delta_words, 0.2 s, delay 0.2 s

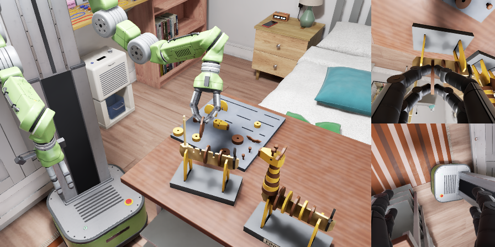R -443 762 732, -14 97 18, -61 -23 76, 126, tips 18 -74 147, 18 74 147, -18 74 147, -18 -74 147. L 42 641 836, -15 80 -58, 97 1 -24, 0, tips 19 6 146, 18 -9 146, -18 -8 146, -18 7 145. Base. Camera 855, -2 62 79, 100 3 0

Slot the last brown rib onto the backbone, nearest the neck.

R right 0 tipaway 0t500500500i500500500m500500500r500500501 L left 22 up 17 near 38 tipnear 3 cw 8t500475485i500534477m500533479r500469480 B500500500
